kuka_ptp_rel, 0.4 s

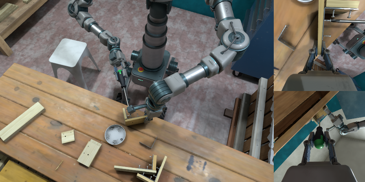R joints 23 43 -65 119 -61 -33 131, 463 -48 794, 84 54 -1, -43 69 59, 30. L joints 89 27 -97 71 -90 69 -14, 626 135 777, 9 -14 -99, -84 -54 0, 8. Torso joints 272. Base. Camera 962 191 1574, -49 -15 -86, -33 94 2

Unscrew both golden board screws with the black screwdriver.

R: PTP_REL {A1 -10.08, A2 -4.84, A3 12.86, A4 0.19, A5 4.79, A6 8.51, A7 20.08}
R: GRIP(0.0)
L: PTP_REL {A1 0.12, A2 0.02, A3 0.04, A4 0.03, A5 0.04, A6 0.10, A7 0.01}
L: GRIP(0.0)
SET_torso({t1 -1.0})
